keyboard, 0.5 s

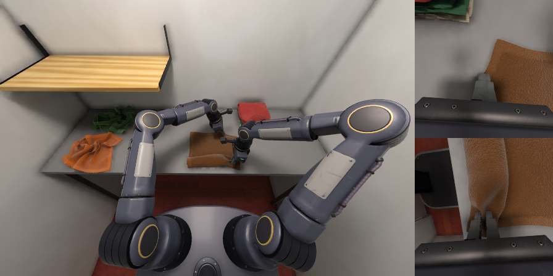R 134 637 345, -14 99 -6, 1 7 100, 8. L 98 650 547, 41 91 -1, -1 0 -100, 0. Base. Head 0 52. Camera 1468, 0 79 61, 100 0 0

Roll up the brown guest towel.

R> z10 L> a1 r10
